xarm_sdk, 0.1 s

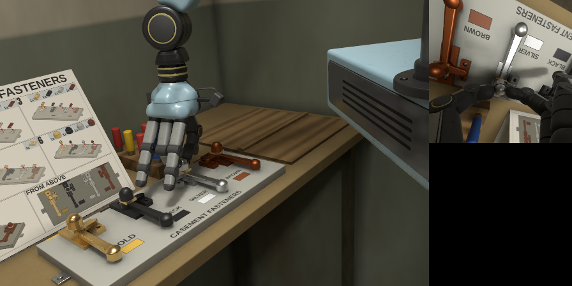R 436 464 60, -6 4 -100, -89 46 7, 19, tips 0 -23 158, 30 105 172, 0 19 160, -30 108 170. Base. Camera -372 403 401, 94 -1 -35, -6 -99 -11
arm.set_servo_cartesian([436.0, 464.4, 59.9, 176.0, 0.5, -117.4])
arm.set_gripper_position(106)
arm.move_thumb(0.0, -22.9, 157.8)
arm.move_index(30.3, 104.6, 172.4)
arm.move_middle(0.0, 19.5, 160.2)
arm.move_ring(-30.3, 108.4, 170.0)
base.move(0.0, 0.0, 0.0)

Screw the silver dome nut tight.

arm.set_servo_cartesian([436.3, 463.9, 59.6, 175.6, 0.1, -146.4])
arm.set_gripper_position(24)
arm.move_thumb(0.0, -16.9, 154.8)
arm.move_index(30.3, 105.5, 171.2)
arm.move_middle(0.0, 9.9, 155.7)
arm.move_ring(-30.3, 107.5, 170.0)
base.move(-0.1, 0.1, 0.0)
